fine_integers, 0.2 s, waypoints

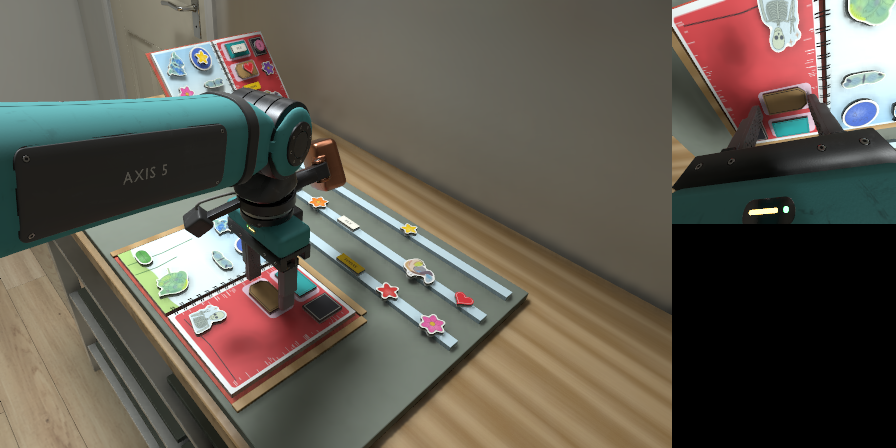R 650 145 52, 2 -1 -100, 8 100 -1, 64. Camera 345 -199 492, 64 50 -59, 66 -74 9
64975,14511,5191,1258,31228,-204,6373

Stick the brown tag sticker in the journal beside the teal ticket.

65565,13804,5162,1234,30703,-1023,2373
